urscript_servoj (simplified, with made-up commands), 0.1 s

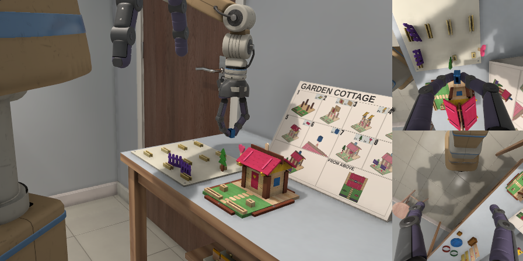R joints 130 -1 -108 93 -69 39 95, 346 -50 386, 0 0 -100, 0 100 0, 126, tips 0 -74 146, 0 74 147. L joints 74 80 -98 84 -67 0 -37, 278 574 118, -2 -1 -100, 66 75 -2, 6, tips 0 11 145, 0 -12 146. Torso joints 626. Base. Camera 536 -445 417, -32 91 -28, 94 34 3
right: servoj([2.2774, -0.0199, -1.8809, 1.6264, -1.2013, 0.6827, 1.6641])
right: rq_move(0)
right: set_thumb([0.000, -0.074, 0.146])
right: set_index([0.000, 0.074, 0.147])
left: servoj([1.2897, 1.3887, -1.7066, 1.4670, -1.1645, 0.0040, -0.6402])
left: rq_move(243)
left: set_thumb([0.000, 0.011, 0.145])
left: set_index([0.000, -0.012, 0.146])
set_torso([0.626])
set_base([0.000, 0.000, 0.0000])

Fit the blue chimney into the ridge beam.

right: servoj([2.2750, -0.0191, -1.8807, 1.6289, -1.2000, 0.6796, 1.6662])
left: servoj([1.3833, 1.2769, -1.7290, 1.4473, -1.2341, 0.0104, -0.5129])
left: rq_move(255)
left: set_thumb([0.000, -0.015, 0.130])
left: set_index([0.000, 0.026, 0.121])
set_torso([0.627])
set_base([0.000, 0.000, 0.0001])
